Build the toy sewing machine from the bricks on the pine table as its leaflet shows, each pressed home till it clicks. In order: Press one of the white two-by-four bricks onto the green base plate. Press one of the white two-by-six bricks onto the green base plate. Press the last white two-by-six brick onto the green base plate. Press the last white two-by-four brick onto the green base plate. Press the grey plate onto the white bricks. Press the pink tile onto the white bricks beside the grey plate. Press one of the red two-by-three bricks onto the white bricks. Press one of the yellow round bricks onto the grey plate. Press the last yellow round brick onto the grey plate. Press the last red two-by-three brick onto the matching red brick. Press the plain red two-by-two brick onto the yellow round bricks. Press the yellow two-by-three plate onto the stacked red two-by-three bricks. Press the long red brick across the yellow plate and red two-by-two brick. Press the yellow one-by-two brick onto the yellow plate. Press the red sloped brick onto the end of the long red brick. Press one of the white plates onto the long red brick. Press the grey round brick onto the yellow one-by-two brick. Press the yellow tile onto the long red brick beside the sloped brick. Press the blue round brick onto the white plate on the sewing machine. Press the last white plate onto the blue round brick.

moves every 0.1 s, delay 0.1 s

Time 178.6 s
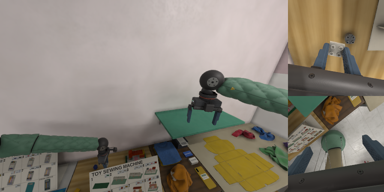C521 R571577353500600500599500484110e675555289 L426698381500600500503500400030e332581317

L553484523500496500500
L553484524500495500500
L552485523500495500500e542505539
L553484524501495500500e544503538
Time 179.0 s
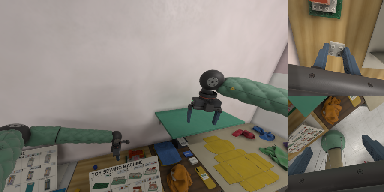C521 R571577353500600500599500484110e675554289 L448691392500600500510500401030e346583333

L554484524501496500500e546502537
L551486523501496500500
L549488522500496499500
L540496517500496500500
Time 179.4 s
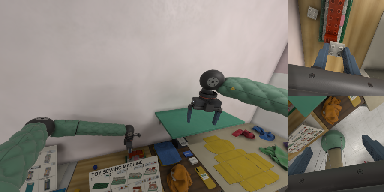C521 R571577353500600500599500484110e675554289 L471685402500600500517500401030e363584347

L529503513501497500500
L517508508
L508511503500499499500
L502508500
